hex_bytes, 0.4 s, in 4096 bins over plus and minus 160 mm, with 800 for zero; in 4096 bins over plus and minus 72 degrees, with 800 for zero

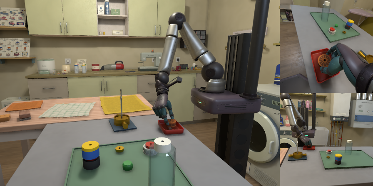R 143 325 819, 35 91 -21, -52 0 -86, 30, tips 15 15 124, 15 76 125, 6 45 63, -10 42 56, -22 41 51. Base. Camera 1187, 0 22 97, 100 0 0

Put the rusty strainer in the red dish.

7C97FB880800800800D7C800800800800800800800800800800800800800800800800800800
